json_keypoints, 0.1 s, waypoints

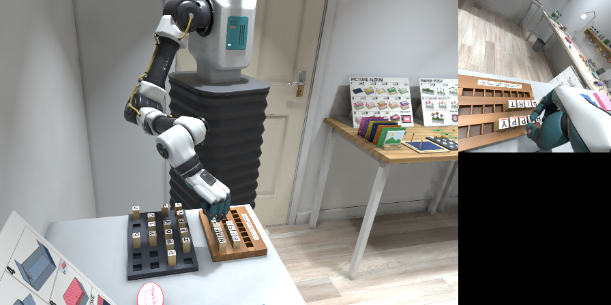R 449 -312 70, 3 2 -100, 82 56 4, 0, tips 15 37 122, 16 57 123, 6 43 71, -10 40 63, -21 40 56. Base. Camera 1031 -716 578, -73 55 -41, 57 82 7
{"arm": {"points": [445.5, -315.4, 190.0, 440.8, -318.1, 69.7, 457.3, -306.8, 70.4], "thumb": [15.4, 36.8, 121.6], "index": [16.4, 56.8, 122.8], "middle": [6.5, 43.2, 70.6], "ring": [-9.7, 40.2, 62.6], "little": [-21.4, 39.6, 56.2]}, "base": [0.0, 0.0, 0.000]}

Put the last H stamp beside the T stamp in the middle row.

{"arm": {"points": [445.3, -344.2, 189.5, 435.1, -347.3, 69.0, 465.3, -339.9, 70.3], "thumb": [15.4, 28.0, 124.6], "index": [14.9, 65.1, 125.6], "middle": [6.5, 43.2, 73.4], "ring": [-9.7, 40.3, 65.3], "little": [-21.4, 39.1, 59.5]}, "base": [-0.1, 0.0, 0.000]}
